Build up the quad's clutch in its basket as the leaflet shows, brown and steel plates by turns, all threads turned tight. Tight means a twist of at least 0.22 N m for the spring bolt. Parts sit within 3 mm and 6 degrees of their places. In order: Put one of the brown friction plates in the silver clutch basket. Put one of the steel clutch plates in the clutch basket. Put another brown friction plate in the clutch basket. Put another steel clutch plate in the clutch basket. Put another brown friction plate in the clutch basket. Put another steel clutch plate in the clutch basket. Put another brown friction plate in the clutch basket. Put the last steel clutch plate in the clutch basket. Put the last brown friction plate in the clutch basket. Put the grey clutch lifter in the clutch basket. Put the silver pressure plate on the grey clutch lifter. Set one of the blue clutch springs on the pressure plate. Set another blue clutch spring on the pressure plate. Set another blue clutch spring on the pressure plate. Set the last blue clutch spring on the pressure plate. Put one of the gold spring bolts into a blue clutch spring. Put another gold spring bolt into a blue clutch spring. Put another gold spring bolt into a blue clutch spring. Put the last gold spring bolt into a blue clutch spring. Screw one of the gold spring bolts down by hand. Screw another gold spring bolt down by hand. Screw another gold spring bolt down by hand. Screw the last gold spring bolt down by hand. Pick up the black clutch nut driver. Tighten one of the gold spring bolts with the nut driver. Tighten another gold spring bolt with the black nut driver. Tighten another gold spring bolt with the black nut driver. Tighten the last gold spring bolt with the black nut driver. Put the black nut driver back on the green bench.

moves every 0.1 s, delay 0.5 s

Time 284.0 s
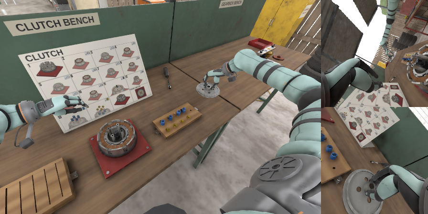C546 R568608395501600501425500566017t512523604i520553606m505553605e607558312 L436591335542570558429565473004t513473605i513448606m506463562e396598237 E471541

R464490475
R464491475500502501500
R463493475
R463493474499501500500
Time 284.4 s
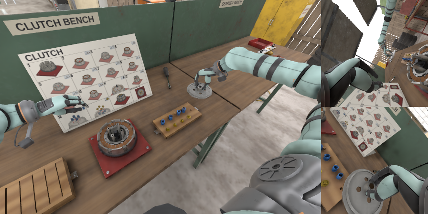C546 R553602385501600501427500569017t512523604i520553606m505553605e609548309 L436591335542570558429565473004t513473605i513448606m506463562e396598237 E471541

R463494474499502500500
R463495475500502501500
R463495475500502501500
R463496474
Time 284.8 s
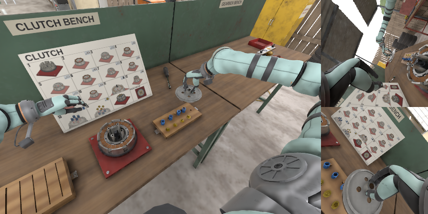C546 R537599374500600501430500571017t512523604i520553606m505553605e609546309 L437591335542570558429565473004t513473605i513448606m506463562e396598237 E471541

R463496474500502501500
R463497474
R463498474500501500500
R463498475500502500500
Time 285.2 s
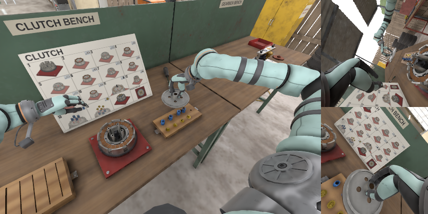C546 R520597364500600500431500573017t512523604i520553606m505553605e604550314 L437591335542570558429565473004t513473605i513448606m506463562e396598237 E471541

R463498475
R464499474500502501500
R464500474500502500500
R464501475499502500500
